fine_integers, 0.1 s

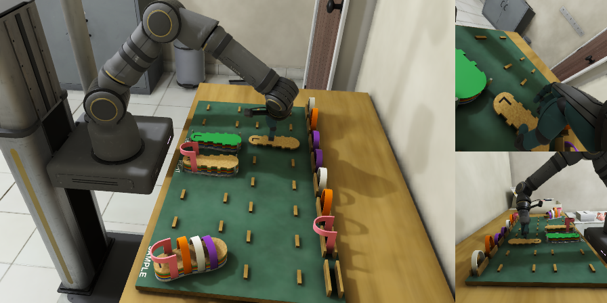R 487 84 52, 0 0 -100, 1 100 0, 31, tips 13 9 91, 13 69 92, 5 37 62. Base. Camera 448 -791 650, -8 79 -61, 99 10 1
48742,8380,5151,-93,-31368,-5,3077,1277,947,9078,1276,6900,9186,520,3668,6215,0,0,0

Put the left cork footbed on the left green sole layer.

48747,8332,4515,-26,-31420,-12,3081,1270,945,9063,1270,6916,9189,522,3671,6175,-3,-7,-1
